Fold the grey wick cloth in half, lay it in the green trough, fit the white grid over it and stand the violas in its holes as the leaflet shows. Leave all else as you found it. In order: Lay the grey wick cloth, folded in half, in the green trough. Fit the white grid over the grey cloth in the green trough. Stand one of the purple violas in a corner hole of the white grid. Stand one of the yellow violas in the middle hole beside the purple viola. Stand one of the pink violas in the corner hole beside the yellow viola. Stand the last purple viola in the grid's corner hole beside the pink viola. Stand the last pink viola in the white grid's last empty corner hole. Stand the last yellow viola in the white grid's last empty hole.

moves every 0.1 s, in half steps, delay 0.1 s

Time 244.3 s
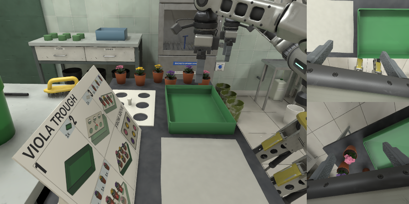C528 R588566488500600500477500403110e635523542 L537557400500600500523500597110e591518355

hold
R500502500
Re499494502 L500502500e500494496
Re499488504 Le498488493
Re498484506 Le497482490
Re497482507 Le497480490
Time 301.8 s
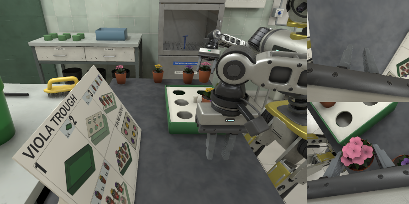C528 R569589503472577442410500544067e653571544 L536582334500600500400500500025e603527307

R489468442500472500500e433468534
R485492425500466500500e424460534
R483504414500464500500e416450533
R482512409499462502500e405442527
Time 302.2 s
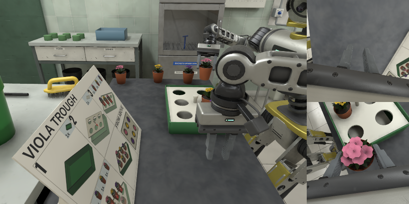C528 R567583490484577438403500525067e640564551 L536582334500600500400500500025e603527307

R480512410499464502500
R481512417498466499500
R485512429498470499500
R489508457499482502500
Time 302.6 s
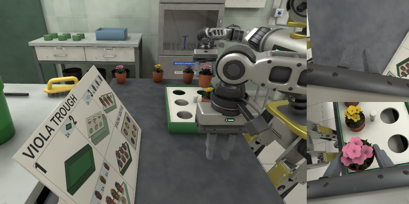C528 R563585471502577436400501499067e618549556 L536582334500600500400500500025e603527307

hold
hold
hold
hold
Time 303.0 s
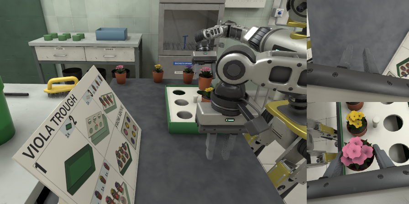C528 R562586468504577436400500494067e610543555 L536582334500600500400500500025e603527307

hold
R500524500
R500548500
R502558501
R500552500
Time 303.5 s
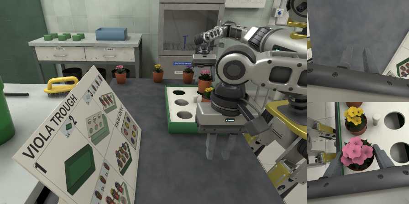C528 R562591467504577436400500494067e610543555 L536582334500600500400500500025e603527307

R500540500
R500528500500500500517
R502514501
hold
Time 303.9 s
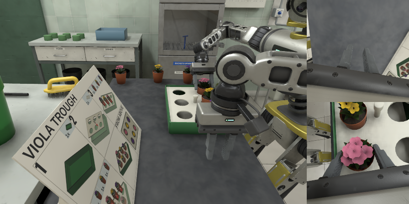C528 R562600467504577436400500494069e608543554 L536582334500600500400500500025e603527307

hold
hold
hold
R500466500
R499434504
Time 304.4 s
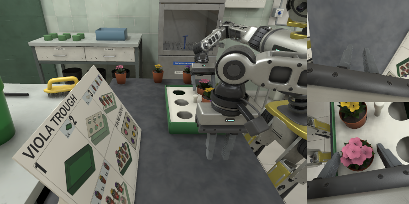C528 R562601467504577436400500494084e608543554 L536582334500600500400500500025e603527307

R497424518503504499500
R492434536505508498500
R489456554512518496500
R487478566520526493500
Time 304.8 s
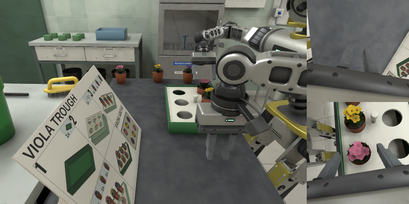C528 R561586471503578437400501497084e613545555 L536582334500600500400500500025e603527307

R486494578523528492500
R485502587522528494500
R484506590522530494500
R484504590522530494500
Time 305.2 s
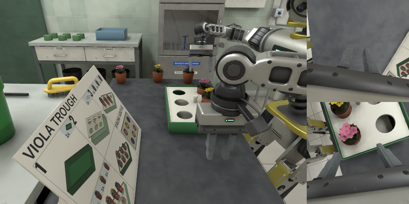C528 R558584488495587450402504517084e620549556 L536582334500600500400500500025e603527307

R485504591523528492500
R485504591523528492500
R485504591524530494500
R485504591524530494500e503504499
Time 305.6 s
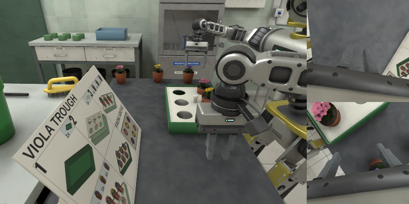C528 R555584507491594466408505539084e624550556 L536582334500600500400500500025e603527307

R487504587522528494500e498504499
R489502577519524495500e500500500
R494502547512514496500e500498500
Re496496500
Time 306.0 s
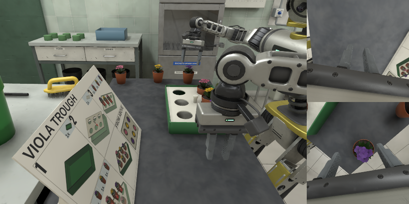C528 R552585526490598483418501557084e624551556 L536582334500600500400500500025e603527307

hold
hold
R498498499
hold
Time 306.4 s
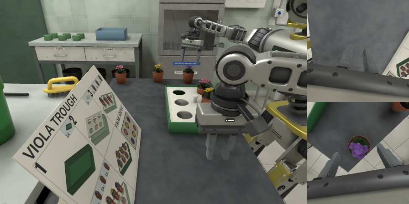C528 R552585528490598486419501559084e624551556 L536582334500600500400500500025e603527307

hold
R500522500
R500546500500502500497
R502562501
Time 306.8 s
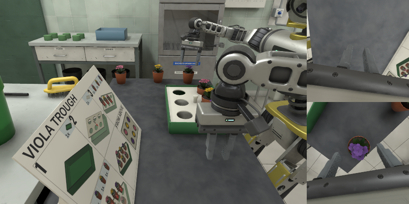C528 R552588528490598486419500559084e624551556 L536582334500600500400500500025e603527307

R502564501500500500497e510510497
R502560501
R499552502500500500497
R502534501
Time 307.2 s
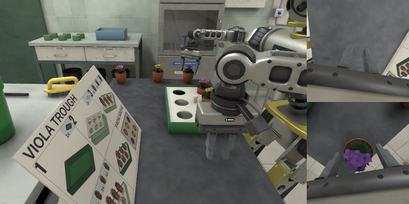C528 R552601528490599486420501559076e627552555 L536582334500600500400500500025e603527307

R500510500
hold
R500498500501500503497
hold
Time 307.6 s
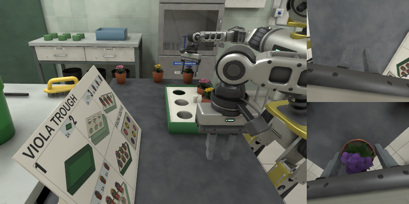C528 R552604528490599486420501559073e627552556 L536582334500600500400500500025e603527307

R500500500500500500497
hold
R500500500500500500497
R500500500500500500500
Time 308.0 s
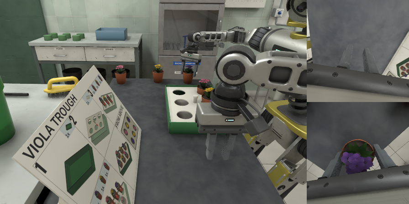C528 R552604528490598486420500559067e627552555 L536582334500600500400500500025e603527307

R500500500500500500497
hold
R500500500500500500497
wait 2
R500466500
R499430497
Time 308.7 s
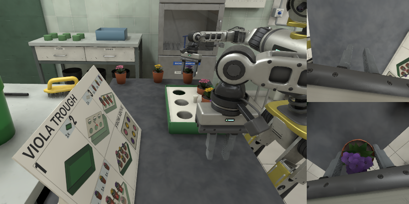C528 R552604528490599486420500559066e627552555 L536582334500600500400500500025e603527307

R492408482
R485408462
R475438432
R468474408
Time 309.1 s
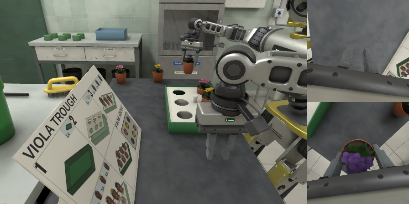C528 R550585523489598486420500559066e623549556 L536582334500600500400500500025e603527307

R463498397
R464506395
R465510393e413452474
R463510393e412448467
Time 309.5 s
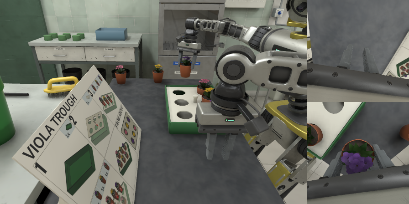C528 R542585500490599486419500559066e606540554 L536582334500600500400500500025e603527307

R462508395
R463510397
R466510402
R469508415
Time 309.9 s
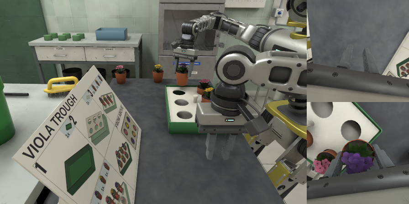C528 R535587478490599486419500559066e586530545 L536582334500600500400500500025e603527307

R481504450
R491500484
hold
hold
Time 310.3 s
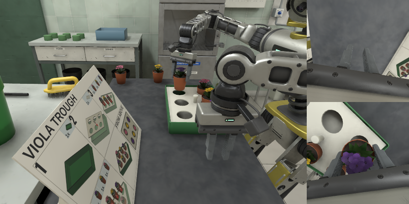C528 R532588469490599486420500559066e577527537 L536582334500600500400500500025e603527307

hold
hold
R500524500
R500550500e494510498
R502558501
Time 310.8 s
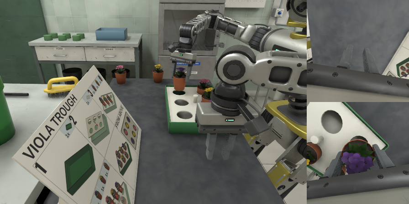C528 R531589469490598486420500559066e576528537 L536582334500600500400500500025e603527307

R502552501
R500540500
R500528500500500500518
hold
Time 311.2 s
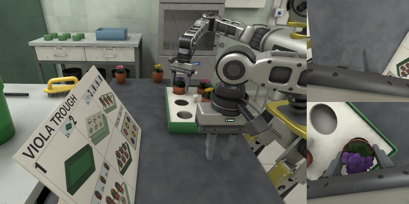C528 R532601469490598486419500559066e575531536 L536582334500600500400500500025e603527307

R502504501
hold
hold
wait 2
R498466499
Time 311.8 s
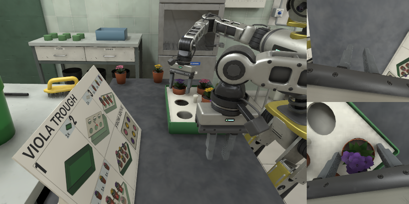C528 R532602469490598486420500559084e575532536 L536582334500600500400500500025e603527307

R497432501
R488414508
R476418518499504502500
R457440528497516507500e513480505
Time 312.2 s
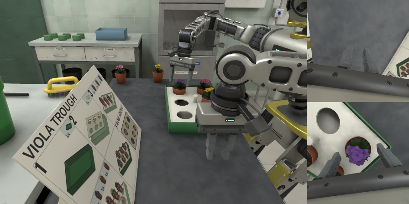C528 R531591470490598486419500559084e576529537 L536582334500600500400500500025e603527307

R441466539494526515500
R427488548493532517500
R418498554493534519500
R415504557494534519500
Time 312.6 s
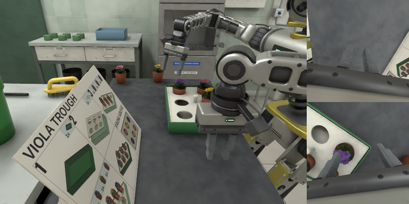C528 R519582478479597485431496572084e579527539 L536582334500600500400500500025e603527307

R414504559494532519500
R414502559493532519500
R414502559493532519500
R414502559494532519500e484498487
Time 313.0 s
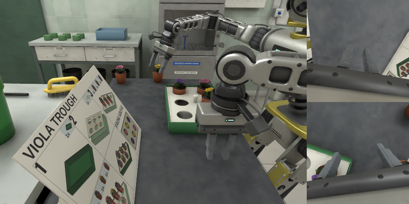C528 R500582490463592487451492587084e579530540 L536582334500600500400500500025e603527307

R414504559494534519500e481498484
R414500559494534519500
R416504559493532519500
R416502559493532519500
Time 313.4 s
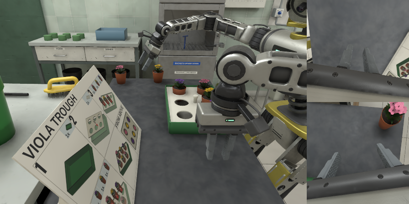C528 R482583503449586494475492597084e575530537 L536582334500600500400500500025e603527307

R416502559494532519500
R417500557494532519500
R417500557494534519500
R420502556495532517500
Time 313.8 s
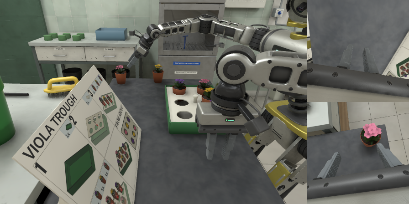C528 R464583516437578504500495600084e568533530 L536582334500600500400500500025e603527307

R428502551494528515500
R458500531496516511500
R486500509
hold
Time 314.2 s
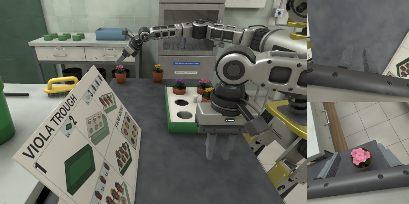C528 R450584526431571513519500598084e560538519 L536582334500600500400500500025e603527307

R499500497
R499504497500500500497
R499522497
R501544498500500500497
